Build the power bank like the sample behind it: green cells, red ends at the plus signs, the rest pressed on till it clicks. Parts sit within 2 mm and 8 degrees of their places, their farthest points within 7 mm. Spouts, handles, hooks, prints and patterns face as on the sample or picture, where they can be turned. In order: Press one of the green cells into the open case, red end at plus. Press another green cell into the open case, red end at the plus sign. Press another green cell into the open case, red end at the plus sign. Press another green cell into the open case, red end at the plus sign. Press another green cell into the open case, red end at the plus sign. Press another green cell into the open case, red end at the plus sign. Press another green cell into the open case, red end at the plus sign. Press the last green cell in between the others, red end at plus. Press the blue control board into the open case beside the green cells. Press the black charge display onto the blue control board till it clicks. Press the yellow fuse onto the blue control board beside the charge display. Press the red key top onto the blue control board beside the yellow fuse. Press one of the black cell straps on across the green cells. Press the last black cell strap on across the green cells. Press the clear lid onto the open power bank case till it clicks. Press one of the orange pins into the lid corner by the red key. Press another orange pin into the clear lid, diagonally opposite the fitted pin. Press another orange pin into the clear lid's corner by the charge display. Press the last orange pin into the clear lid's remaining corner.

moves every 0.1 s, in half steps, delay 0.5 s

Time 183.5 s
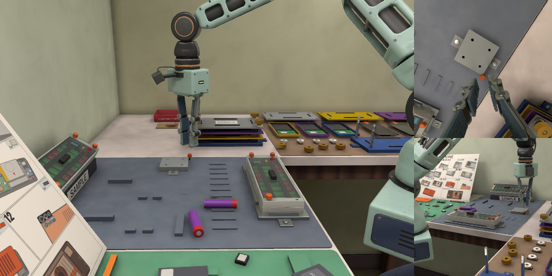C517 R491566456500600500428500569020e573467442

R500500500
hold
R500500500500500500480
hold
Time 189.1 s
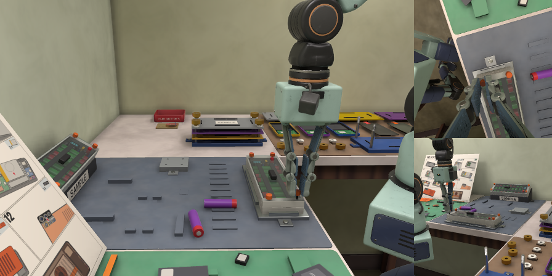C517 R545564385499600501400499498011e615440391

R500520500
R500520500
R499512501
R499504501e498500507
hold
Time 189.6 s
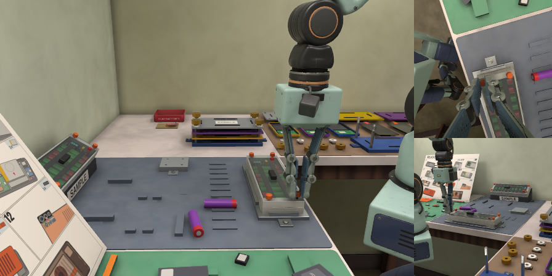C517 R545565385499600501400499498011e614440391

R499502501
hold
hold
R499502501500500500510
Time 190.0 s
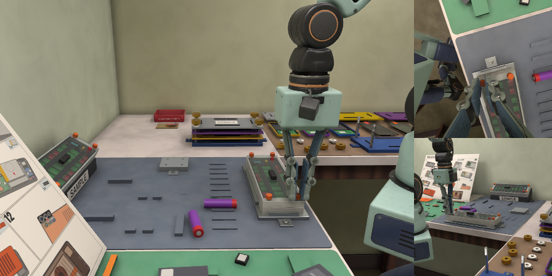C517 R546566385499600501400499498011e613440391

hold
hold
hold
R500492500
R500474500
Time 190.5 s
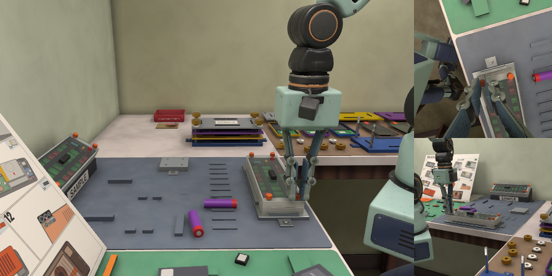C517 R546566385499600501400499498011e613440392

R500470500
R500484500
R500498500
hold
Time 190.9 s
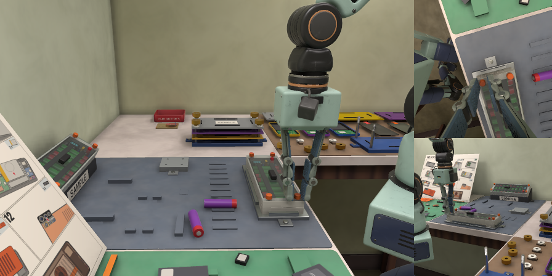C517 R545566385499600501400499498020e613440392

hold
R500480500500500500539
R500458500
R500440500
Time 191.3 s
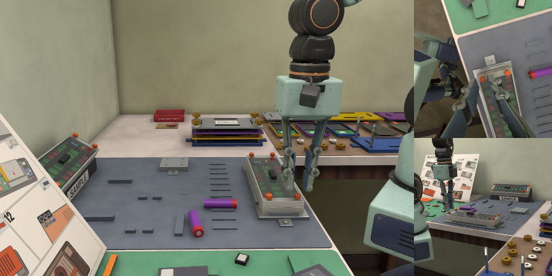C517 R545562385499600501400499498021e617440393

R501434499
R501440499
R500458500
R497478500
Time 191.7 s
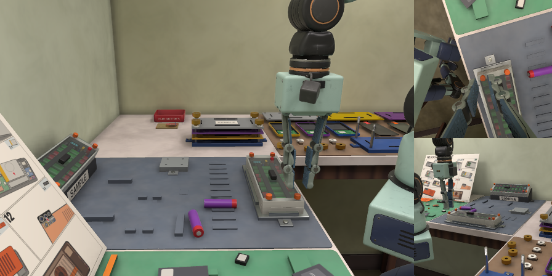C517 R545560385500600501400500498021e618440393

hold
hold
hold
hold
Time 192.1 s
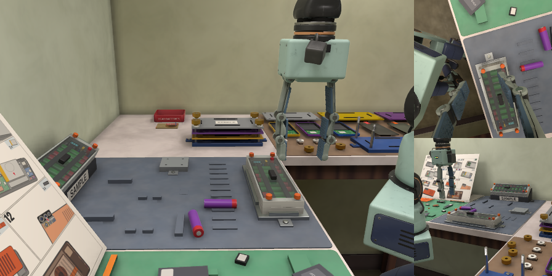C517 R546545385499600501400499498060e626441394

hold
hold
hold
hold
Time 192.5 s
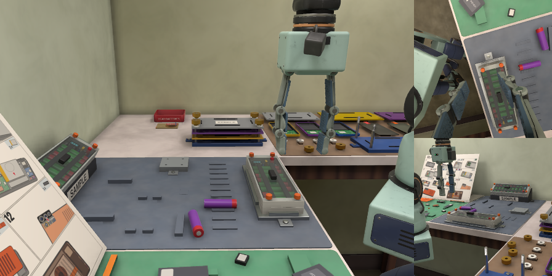C517 R545544385499600501400499498060e627441394

hold
hold
hold
hold
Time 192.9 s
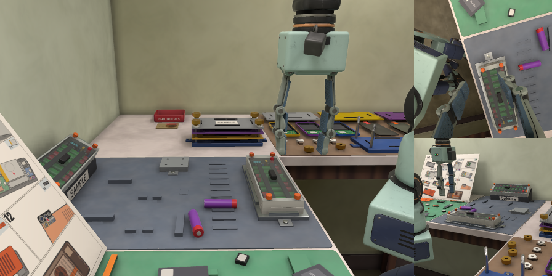C517 R545544385499600501400499498060e627441394

hold
hold
hold
hold
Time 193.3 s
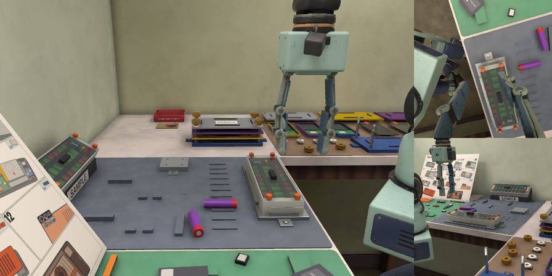C517 R545544385499600501400499498060e627441394

done
